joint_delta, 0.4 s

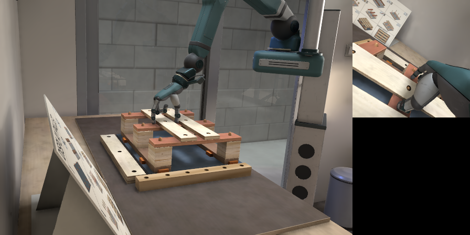R joints -54 54 107 -20 14, 374 472 128, -9 11 -99, 73 69 1, 46, tips 15 5 124, 16 89 126, 7 43 69. Torso joints 805. Base. Camera -111 1488 414, 39 -89 -24, -91 -41 5

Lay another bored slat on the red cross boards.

R499472484546498501t500499500i500501500m500501506
